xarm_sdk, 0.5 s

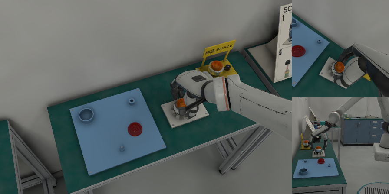R 640 218 50, 0 0 -100, 95 33 0, 63, tips 21 24 176, 34 109 178, 9 109 178, -14 57 94, -31 56 84. Camera 147 393 880, 53 -4 -84, -2 -100 4
arm.set_servo_cartesian([640.4, 218.5, 49.9, -179.8, 0.2, 109.0])
arm.set_gripper_position(396)
arm.move_thumb(21.2, 24.0, 176.4)
arm.move_index(33.5, 108.6, 177.6)
arm.move_middle(8.9, 108.9, 178.1)
arm.move_ring(-14.0, 56.9, 93.6)
arm.move_little(-30.7, 55.9, 84.3)

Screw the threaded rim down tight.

arm.set_servo_cartesian([641.9, 217.7, 49.5, -179.8, 0.0, 124.5])
arm.move_thumb(21.2, 24.1, 176.4)
arm.move_index(33.4, 108.0, 177.6)
arm.move_middle(8.9, 108.8, 178.2)
arm.move_ring(-14.0, 56.8, 93.7)
arm.move_little(-29.9, 56.0, 83.9)
